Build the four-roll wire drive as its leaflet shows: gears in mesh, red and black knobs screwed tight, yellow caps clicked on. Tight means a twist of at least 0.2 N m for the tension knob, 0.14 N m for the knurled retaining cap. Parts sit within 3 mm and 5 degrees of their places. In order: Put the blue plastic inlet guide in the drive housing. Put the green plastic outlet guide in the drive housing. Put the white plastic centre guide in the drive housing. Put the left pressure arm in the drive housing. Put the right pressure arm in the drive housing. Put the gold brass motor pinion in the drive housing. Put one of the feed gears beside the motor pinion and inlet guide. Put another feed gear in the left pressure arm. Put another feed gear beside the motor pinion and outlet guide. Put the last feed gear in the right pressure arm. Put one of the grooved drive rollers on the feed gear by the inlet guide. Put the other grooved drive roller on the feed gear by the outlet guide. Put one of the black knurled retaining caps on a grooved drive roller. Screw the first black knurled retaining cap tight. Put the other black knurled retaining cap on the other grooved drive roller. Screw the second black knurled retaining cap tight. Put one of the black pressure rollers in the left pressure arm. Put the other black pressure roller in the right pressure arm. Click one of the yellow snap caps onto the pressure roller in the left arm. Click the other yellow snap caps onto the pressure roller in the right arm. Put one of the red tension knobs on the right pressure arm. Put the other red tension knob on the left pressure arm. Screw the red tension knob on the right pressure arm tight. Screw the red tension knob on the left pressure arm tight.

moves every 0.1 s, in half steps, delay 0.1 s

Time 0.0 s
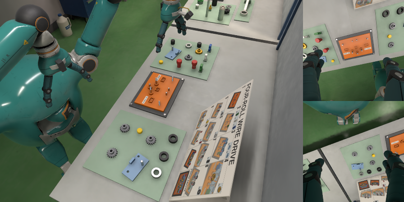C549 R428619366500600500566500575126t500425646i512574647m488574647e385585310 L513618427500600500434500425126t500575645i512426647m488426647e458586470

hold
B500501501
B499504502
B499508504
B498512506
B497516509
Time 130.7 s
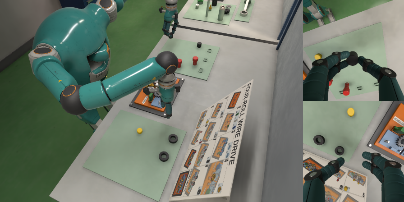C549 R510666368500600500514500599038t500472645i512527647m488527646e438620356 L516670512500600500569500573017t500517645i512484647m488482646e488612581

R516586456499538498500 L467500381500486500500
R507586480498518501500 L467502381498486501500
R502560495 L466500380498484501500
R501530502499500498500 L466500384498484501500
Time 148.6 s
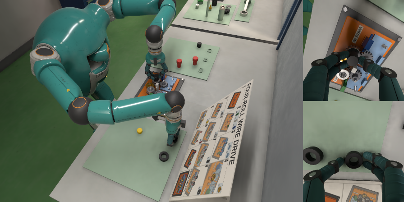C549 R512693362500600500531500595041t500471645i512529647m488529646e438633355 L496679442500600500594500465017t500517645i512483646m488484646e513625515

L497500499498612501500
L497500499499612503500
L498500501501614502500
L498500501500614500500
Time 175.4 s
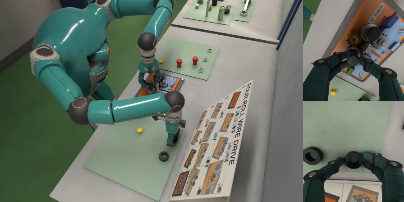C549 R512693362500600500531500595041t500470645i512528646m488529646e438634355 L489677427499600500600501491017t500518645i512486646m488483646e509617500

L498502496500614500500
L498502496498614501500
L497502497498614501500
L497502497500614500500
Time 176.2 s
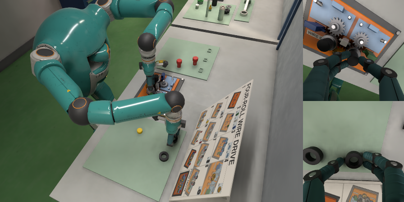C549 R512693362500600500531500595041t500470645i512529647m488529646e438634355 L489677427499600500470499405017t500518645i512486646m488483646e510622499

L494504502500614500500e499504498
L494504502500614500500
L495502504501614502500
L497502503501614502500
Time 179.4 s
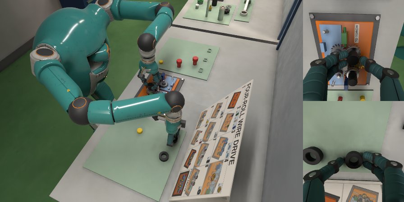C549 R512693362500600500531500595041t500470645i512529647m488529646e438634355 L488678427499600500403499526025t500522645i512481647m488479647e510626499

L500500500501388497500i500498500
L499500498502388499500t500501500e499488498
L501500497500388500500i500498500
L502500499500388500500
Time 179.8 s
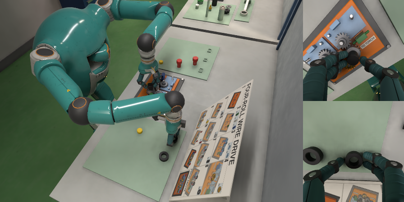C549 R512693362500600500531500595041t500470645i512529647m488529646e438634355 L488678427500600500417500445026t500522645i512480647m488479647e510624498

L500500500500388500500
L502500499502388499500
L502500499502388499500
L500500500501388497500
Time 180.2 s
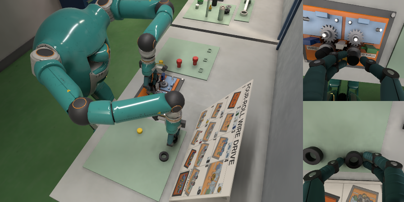C549 R512693362500600500531500595041t500470645i512529647m488529646e438634355 L488678427499600500486500401027t500522645i512479647m488479647e510623499

L500500500499388498500
L502500499500388500500
L503500501500388500500
L503500501502388499500
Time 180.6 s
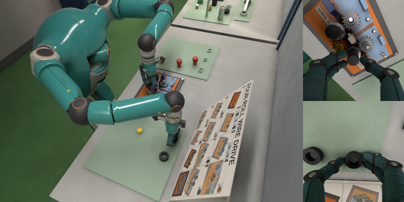C549 R512693362500600500531500595041t500470645i512529647m488529646e438634355 L489678427499600500565500424027t500522645i512479647m488479647e510622499

L501500502502388499500
L500500500500388500500e498484501
L500500500500388500500
L501500502502388499500
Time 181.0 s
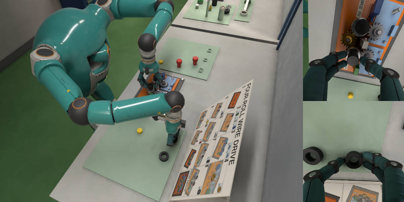C549 R512693362500600500531500595041t500470645i512529647m488529646e438634355 L489678427500600500600500497027t500522645i512479647m488479647e509619499

L499500503502386499500
L498498501500388500500
L498500501500396500500
L500502500500434500500
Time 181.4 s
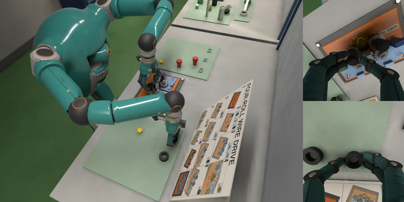C549 R512693362500600500531500595041t500470645i512529647m488529646e438634355 L488678427499600500569501573027t500522645i512479647m488479647e509617500

L500500500
hold
L500500500500500500500
hold
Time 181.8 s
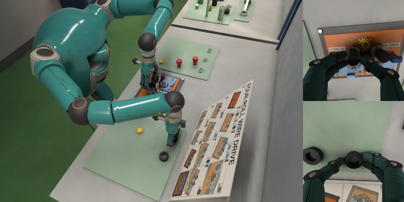C549 R512693362500600500531500595041t500470645i512529647m488529646e438634355 L489678427499600500553500585026t500522645i512479647m488479647e509617500

Lt500496500i500505500m500505500
L500500500500502500500t500495500
L500500500500512500500i500505500m500505500
L500500500500550500500t500501500i500505500m500506500
L500500500500590500500t500498499i500502499m500502499
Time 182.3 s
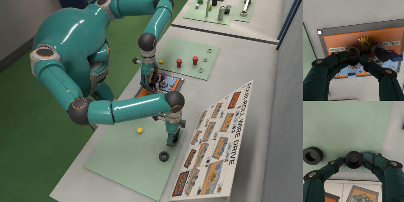C549 R512693362500600500531500595041t500470645i512529647m488529646e438634355 L489678427499600500567501575019t500520646i512483647m488483647e509617500

L502502499500608500500t500493498i500504498m500504498
L502502499500612500500t500489496i500507497m500505497
L500500500498612501500t500489496i500509497m500507497
L500500500498612501500
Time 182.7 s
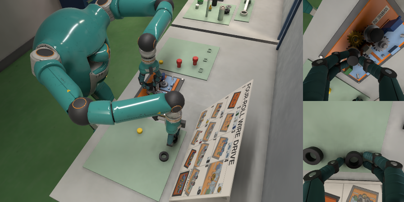C549 R512693362500600500531500595041t500470645i512529647m488529646e438634355 L489678427499600500600501502017t500518645i512484646m488484646e510620499

L499500498500612500500m500507498
L499500498500614500500
L500500500500612500500
L500500500500612500500
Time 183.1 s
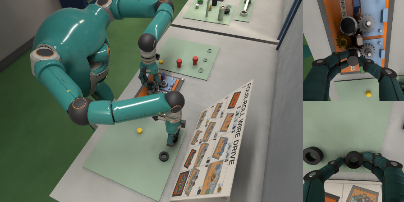C549 R512693362500600500531500595041t500470645i512529647m488529646e438634355 L489678427500600500568500427017t500518645i512484646m488484646e510622499

L498500501500612500500e499502498
L498500501498612501500
L498500501499612503500
L498500501501612502500
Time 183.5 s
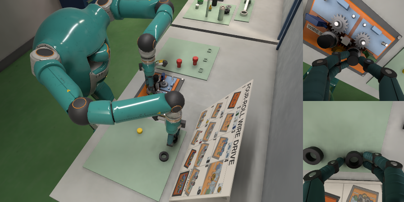C549 R512693362500600500531500595041t500470645i512528647m488529646e438634355 L488678427499600500480500402017t500518645i512484646m488484646e510624499

L498500501500612500500
L498500501498614501500
L498500501498614501500
L498500501498612501500
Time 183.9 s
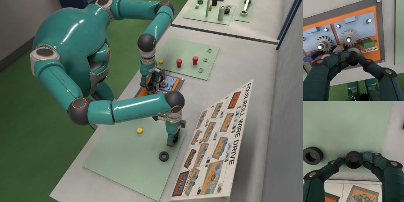C549 R512693362500600500531500595041t500470645i512528647m488529646e438634355 L488678427500600500419500442017t500518645i512484646m488484646e510625499

L499500503500610500500
L501500502500612500500
L501500502501614502500
L501500502501612502500
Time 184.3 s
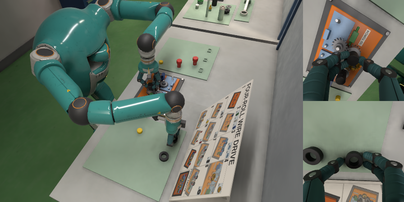C549 R512693362500600500531500595041t500470645i512528647m488529646e438634355 L488678427500600500402500521017t500518645i512484646m488484646e510627499

L501500502499612503500
L501500502498612501500e501498502
L501500502498612501500
L501500502500612500500
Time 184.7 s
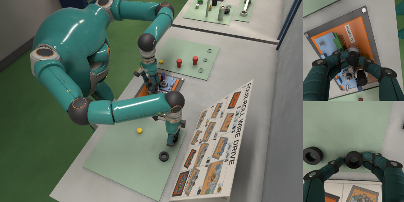C549 R512693362500600500531500595041t500470645i512528647m488529646e438634355 L488678427500600500451500587017t500518645i512484646m488484646e510627499

L501500502500612500500
L500500500500604500500
L500500500501566502500
hold
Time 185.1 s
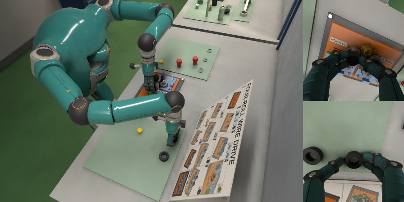C549 R512693362500600500531500595041t500470645i512528647m488529646e438634355 L488678427499600500518500598017t500518645i512484647m488484646e510628499

L500500500500504500500t500493498i500506498m500505499
hold
Lt500495499i500505499m500503499
L500500500500498500500t500498499i500502499m500501499
L500500500500488500500t500501500i500499500m500499500
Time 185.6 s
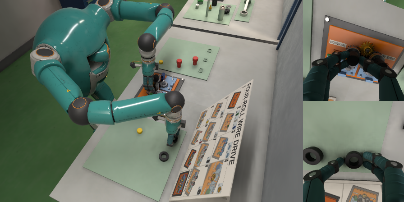C549 R512693362500600500531500595041t500470645i512529647m488529646e438634355 L488678427499600500520500598018t500518645i512483647m488484647e510628499

L498500501500450500500t500502500i500498500m500498500
L498500501502410499500t500503500i500497500m500497500
L500500500502392499500i500497500
L500500500500388500500
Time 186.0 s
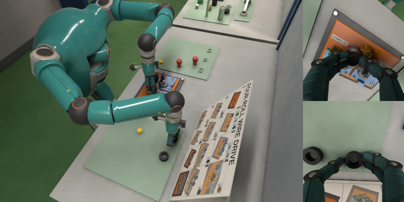C549 R512693362500600500531500595041t500470645i512529647m488529646e438634355 L488678427499600500474499597023t500521646i512481647m488481647e510628499

L500500500499388498500i500498500m500498500
L499500498501388497500
L499500498502388499500
L499500498500386500500
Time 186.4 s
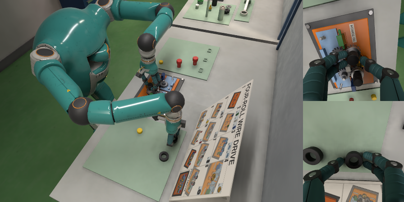C549 R512693362500600500531500595041t500470645i512529647m488529646e438634355 L488678427500600500411500545026t500522645i512479647m488479647e510627498

L500500500500388500500t500501500e499488503
L500500500502388499500
L499500498502388499500
L499502498500388500500
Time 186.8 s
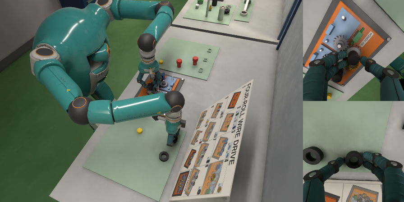C549 R512693362500600500531500595041t500470645i512529647m488529646e438633356 L488678427499600501407500463027t500523646i512479647m488479647e510625498

L502500499499388498500
L502500499501388497500
L502500499502388499500
L502500499500386500500
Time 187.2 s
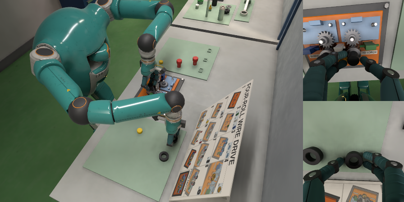C549 R512693362500600500531500595041t500470645i512529647m488529646e438633355 L488678427500600500465500406027t500523646i512479647m488479647e510624499

L502500499500386500500
L500500500502388499500
L500500500502388499500
L500500500502388499500
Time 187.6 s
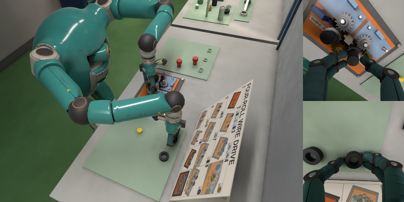C549 R512693362500600500531500595041t500470645i512529647m488529646e438633355 L488678427499600500548501412027t500523646i512479647m488479647e510623499

L503500501500388500500e500482504
L503500501499386498500
L501498502501386497500
L499498503502388499500
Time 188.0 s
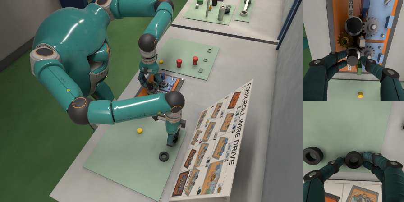C549 R512693362500600500531500595041t500470645i512529647m488529646e438634355 L489678427500600500598500478027t500523646i512479647m488479647e509620499

L500500500500390500500
L500502500500388500500
L498500501500388500500
L499498503500394500500
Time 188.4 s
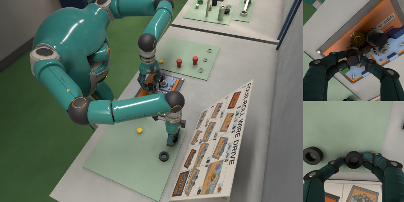C549 R512693362500600500531500595041t500470645i512529647m488529646e438634355 L489678427500600500582500558027t500523646i512479647m488479647e509618499

L501500502500434500500
L500500500
hold
hold
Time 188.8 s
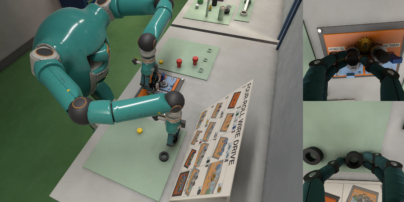C549 R512693362500600500531500595041t500470645i512529647m488529646e438634355 L489678427500600500553500585027t500523646i512479647m488479647e509617500

Lt500496500i500505500m500504500
L500500500500510500500t500495500m500505500
L500502500500550500500t500495500i500506500m500505500
L502502499500590500500t500495500i500506500m500505500
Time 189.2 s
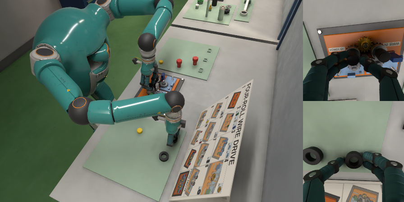C549 R512693362500600500531500595041t500470645i512529647m488529646e438634355 L489678427500600500566501575020t500519646i512482647m488482647e509618500

L502500499500608500500t500498499i500502499m500502499
L501500497500612500500t500494498i500505498m500504499
L501502497500614500500t500490496i500508497m500507497
L499500498500614500500t500489496i500509497m500508497
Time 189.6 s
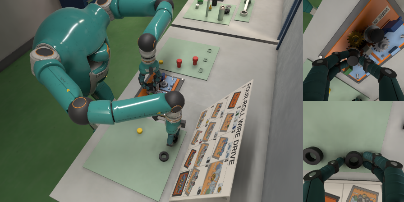C549 R512693362500600500531500595041t500470645i512529647m488529646e438634355 L489678427500600500600500492017t500518645i512483647m488484647e509620499

L499500498500612500500t500488496i500510497m500509497
L499500498499612503500
L499500498499612503500t500489496
L498500501500612500500
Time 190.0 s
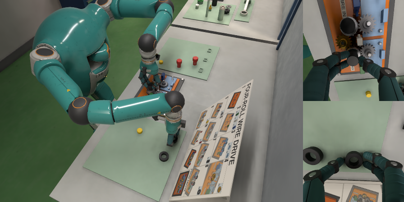C549 R512693362500600500531500595041t500470645i512529647m488529646e438634355 L489678427499600500568501427017t500518646i512484647m488484647e510623499

L498500501500612500500
L497500499498612501500
L498500501498614501500
L498500501500614500500
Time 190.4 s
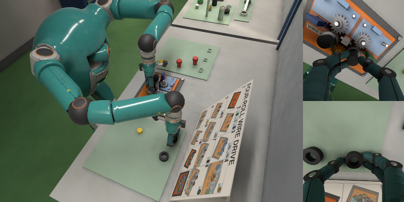C549 R512693362500600500531500595041t500470645i512529647m488529646e438634355 L488678427500600500491500400017t500518646i512484647m488484647e510624499

L498500501500612500500
L498500501501612502500
L499500503499614503500
L499500503498612501500
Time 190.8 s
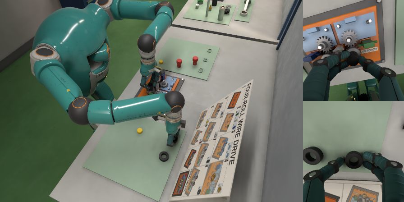C549 R512693362500600500531500595041t500470645i512529647m488529646e438634355 L488678427499600500413499450017t500518646i512484647m488484647e510626498

L499500503498612501500
L499500503500612500500e500498500
L499500503500612500500
L501500502500612500500
